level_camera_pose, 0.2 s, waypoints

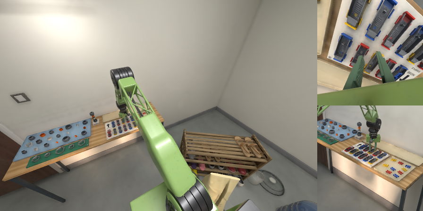R -381 880 867, -1 100 1, -31 0 -95, 33. Base. Camera 930, 0 61 79, 100 0 0
R405720467499600501469500405033 B500500500

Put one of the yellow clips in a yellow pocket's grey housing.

R417720469500600500500500400033
